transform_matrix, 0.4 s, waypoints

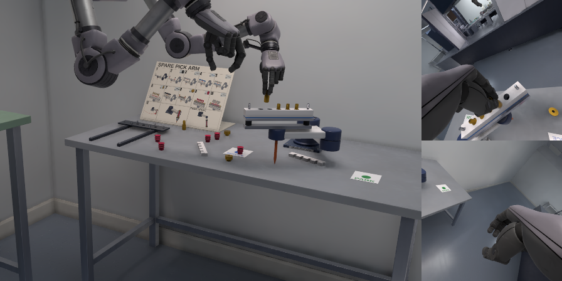R 480 -320 408, 1 0 -100, 100 -1 1, 32, tips 15 23 124, 23 71 125, 5 71 125, -11 40 66, -27 37 59. L 549 157 270, 0 -1 -100, -27 96 -1, 1, tips 15 -39 124, 21 -51 125, 5 -58 125, -12 -42 56, -28 -40 51. Base. Camera 691 -1491 564, -19 94 -28, 98 21 3
right matrix: 0.008 1.000 0.006 0.480 1.000 -0.008 0.002 -0.320 0.002 0.006 -1.000 0.408; gripper: 0.032; thumb: 0.015 0.023 0.124; index: 0.023 0.071 0.125; middle: 0.005 0.071 0.125; ring: -0.011 0.040 0.066; little: -0.027 0.037 0.059
left matrix: -0.963 -0.268 -0.003 0.549 -0.268 0.963 -0.006 0.157 0.005 -0.005 -1.000 0.270; gripper: 0.001; thumb: 0.015 -0.039 0.124; index: 0.021 -0.051 0.125; middle: 0.005 -0.058 0.125; ring: -0.012 -0.042 0.056; little: -0.028 -0.040 0.051
base: 0.000 0.000 0.000

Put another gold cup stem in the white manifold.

right matrix: 0.007 1.000 0.005 0.480 1.000 -0.007 0.004 -0.320 0.004 0.005 -1.000 0.408; index: 0.023 0.070 0.125; ring: -0.012 0.040 0.065; little: -0.027 0.038 0.059
left matrix: -0.966 -0.257 0.004 0.563 -0.257 0.966 -0.009 0.144 -0.001 -0.009 -1.000 0.271; gripper: 0.000; thumb: 0.016 -0.047 0.121; index: 0.021 -0.048 0.123; middle: 0.005 -0.051 0.122; ring: -0.012 -0.043 0.055; little: -0.028 -0.041 0.051
